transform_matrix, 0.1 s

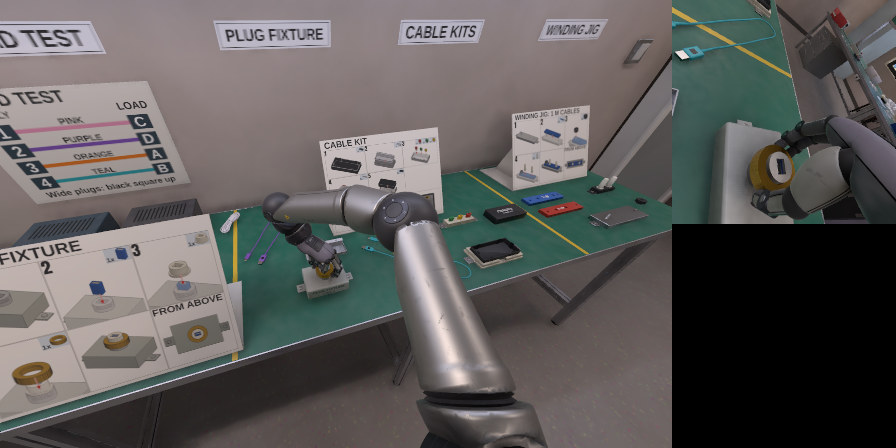R 507 -214 860, 2 -2 -100, -79 -61 0, 44, tips 11 11 105, 20 68 105, 5 68 106, -8 36 47. Base. Camera 126 -42 1357, 67 -37 -64, -48 -88 0
matrix: 0.610 -0.792 0.022 0.507 -0.791 -0.611 -0.024 -0.214 0.033 -0.003 -0.999 0.860; gripper: 0.044; thumb: 0.011 0.011 0.105; index: 0.020 0.068 0.105; middle: 0.005 0.068 0.106; ring: -0.008 0.036 0.047
base: 0.000 0.000 0.000

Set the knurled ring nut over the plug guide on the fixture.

matrix: 0.610 -0.792 0.024 0.507 -0.792 -0.610 -0.024 -0.214 0.033 -0.005 -0.999 0.860; gripper: 0.052; thumb: 0.012 0.006 0.105; index: 0.020 0.073 0.105; middle: 0.005 0.073 0.106; ring: -0.008 0.035 0.049
